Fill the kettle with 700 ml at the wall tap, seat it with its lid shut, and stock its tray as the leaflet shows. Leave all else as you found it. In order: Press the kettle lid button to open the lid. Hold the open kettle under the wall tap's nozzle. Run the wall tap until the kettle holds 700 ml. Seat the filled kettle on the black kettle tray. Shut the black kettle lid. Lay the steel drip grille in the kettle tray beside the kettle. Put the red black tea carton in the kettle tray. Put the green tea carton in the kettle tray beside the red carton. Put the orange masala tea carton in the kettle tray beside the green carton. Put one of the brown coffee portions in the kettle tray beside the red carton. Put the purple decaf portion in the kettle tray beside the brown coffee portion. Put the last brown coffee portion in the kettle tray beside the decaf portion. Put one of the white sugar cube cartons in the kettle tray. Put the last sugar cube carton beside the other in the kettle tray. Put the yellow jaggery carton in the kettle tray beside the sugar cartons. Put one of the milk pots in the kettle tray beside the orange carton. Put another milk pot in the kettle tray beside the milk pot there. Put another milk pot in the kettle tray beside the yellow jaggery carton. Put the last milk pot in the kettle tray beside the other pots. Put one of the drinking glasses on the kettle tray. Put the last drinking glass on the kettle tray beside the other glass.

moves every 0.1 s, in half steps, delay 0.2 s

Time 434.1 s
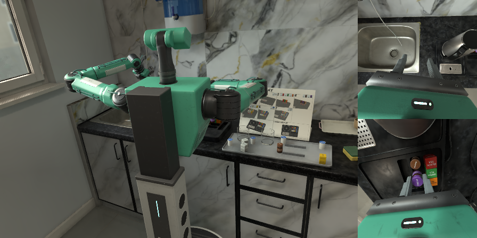C523 R541679665500600500548500588029e596610591 L437616694523581553580515442056e347582614

R504498495
R504498495
hold
hold
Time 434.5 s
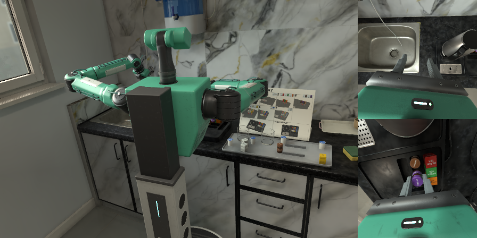C523 R542679665500600500548500588029e597610590 L437616694523581553580515442056e347582614

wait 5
R499498497
hold
hold
hold
hold
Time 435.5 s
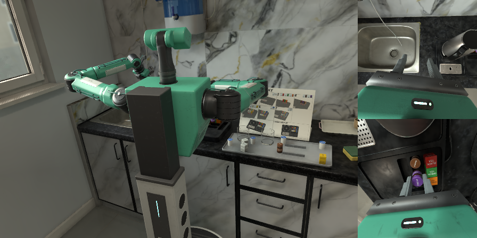C523 R542679664500600500548500588029e597610590 L437616694523581553580515442056e347582614

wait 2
R498502499
R497508501
R495512502
R497512501
R498514499
R501518498
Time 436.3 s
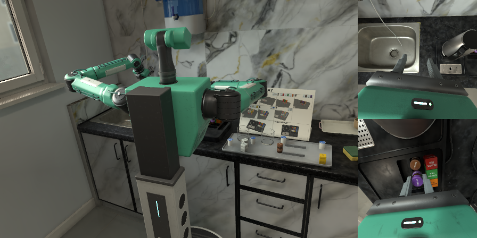C523 R541680665500600500548500588029e596611591 L437616694523581553580515442056e347582614

R501522498
R499524497
R498522499
R499516497
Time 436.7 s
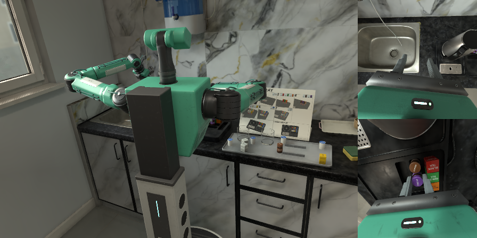C523 R541684665500600500548500588029e595614591 L437616694523581553580515442056e347582614

R501508498
hold
hold
hold
